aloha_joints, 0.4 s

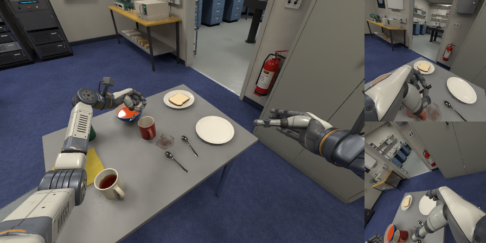R joints 35 76 -32 136 -136 51 -42, 468 -155 340, 49 80 -34, 75 -59 -30, 96, tips 15 -12 123, 21 106 124, 4 106 125, -13 107 122, -28 104 102. L joints 41 26 6 64 62 -69 6, 610 252 212, 16 -71 -68, -99 -16 -7, 0, tips 18 -35 107, 19 -54 108, 7 -44 68, -10 -41 60, -21 -40 54. Torso joints 559. Camera 121 14 625, 71 12 -69, 17 -99 0
[0.722, 0.458, 0.097, 1.115, 1.074, -1.200, 0.109, 0.00, 0.018, -0.035, 0.107, 0.019, -0.054, 0.108, 0.007, -0.044, 0.068, -0.010, -0.041, 0.060, -0.021, -0.040, 0.054, 0.615, 1.320, -0.557, 2.370, -2.374, 0.888, -0.737, 1.00, 0.015, -0.012, 0.123, 0.021, 0.106, 0.124, 0.004, 0.106, 0.125, -0.013, 0.107, 0.122, -0.028, 0.104, 0.102, 0.559]

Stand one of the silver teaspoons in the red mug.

[0.694, 0.338, 0.119, 1.150, 0.926, -0.965, 0.336, 0.00, 0.018, -0.039, 0.104, 0.019, -0.051, 0.105, 0.007, -0.044, 0.068, -0.010, -0.041, 0.060, -0.021, -0.040, 0.054, 0.615, 1.320, -0.557, 2.371, -2.374, 0.888, -0.737, 1.00, 0.015, -0.012, 0.123, 0.021, 0.106, 0.124, 0.004, 0.106, 0.125, -0.013, 0.107, 0.122, -0.028, 0.104, 0.102, 0.559]
